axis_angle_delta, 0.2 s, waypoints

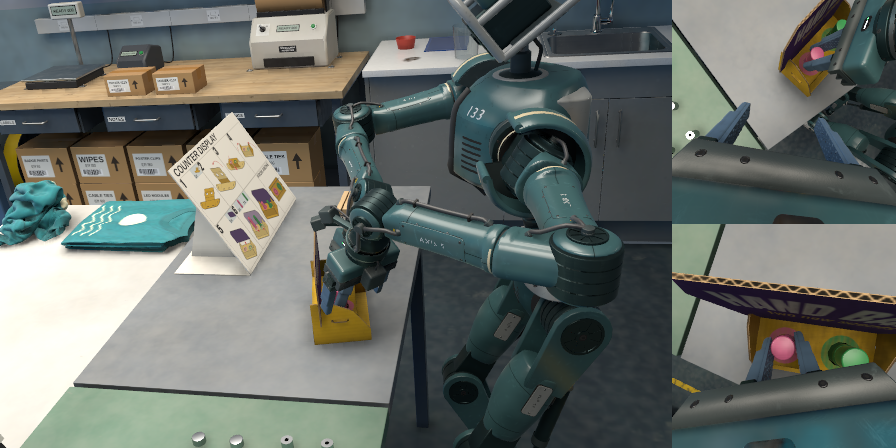R 403 158 78, 40 18 -90, 40 -92 0, 29. L 366 296 165, 24 -38 -89, -84 -55 1, 90. Base. Camera 309 1268 781, 7 -89 -44, -100 -3 -9

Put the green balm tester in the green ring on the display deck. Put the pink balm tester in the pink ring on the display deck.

right position: 0.0 0.0 -0.4; rotation: -0.50 0.86 0.00 0.2; gripper: 2.5
left position: 0.0 0.0 0.0
base: 0.0 0.0 0.0
